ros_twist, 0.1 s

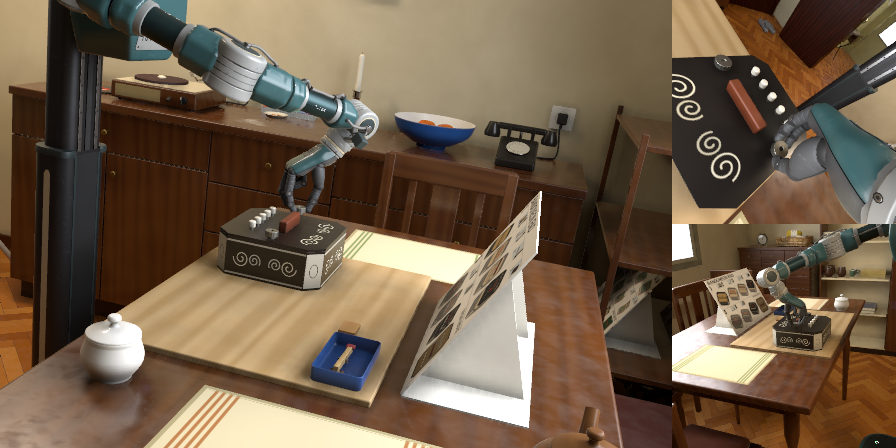R 459 83 883, 0 0 -100, -80 -61 0, 17, tips 14 31 125, 24 63 126, 5 61 125, -10 43 56, -22 42 51. Base. Camera 1114 -1374 1321, -35 89 -28, 91 40 13

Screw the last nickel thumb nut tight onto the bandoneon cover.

twist: {linear: {x: -0.003, y: -0.009, z: -0.020}, angular: {x: 0.00, y: 0.01, z: -0.26}}
gripper: {position: 0.002}
thumb: {thumb_x: 0.000, thumb_y: 0.000, thumb_z: 0.000}
index: {index_x: 0.000, index_y: 0.000, index_z: 0.000}
middle: {middle_x: 0.000, middle_y: 0.000, middle_z: 0.000}
ring: {ring_x: 0.000, ring_y: 0.000, ring_z: 0.000}
little: {little_x: 0.000, little_y: 0.000, little_z: 0.000}
cmd_vel: {linear: {x: 0.000, y: 0.000}, angular: {z: 0.00}}
